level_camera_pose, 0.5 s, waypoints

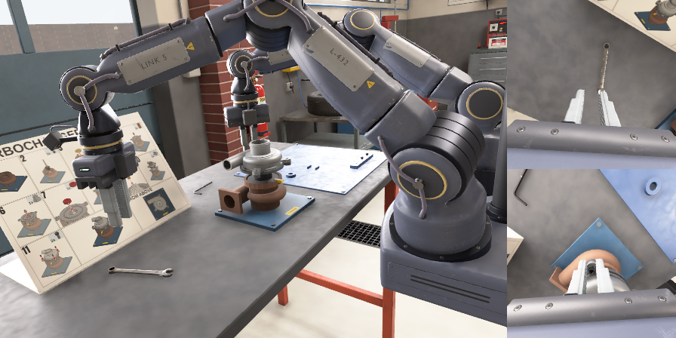R -34 257 930, 0 100 -1, 98 0 22, 13. L -264 256 579, 0 100 1, 21 -1 98, 22. Base. Camera 394, -3 32 95, 100 10 0
R492564483500600499598500522013 L434564395500600501521499598022 B500500500

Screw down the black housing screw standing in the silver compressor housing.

R490564482500600500541500591006
